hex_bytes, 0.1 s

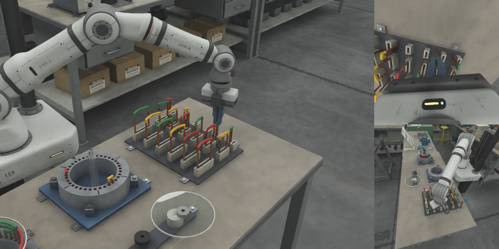R 126 739 1194, 0 100 0, 93 0 -38, 4. Camera 1675, 2 54 84, 100 -3 0

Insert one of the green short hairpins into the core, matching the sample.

7FA7FF74F800800800FFF
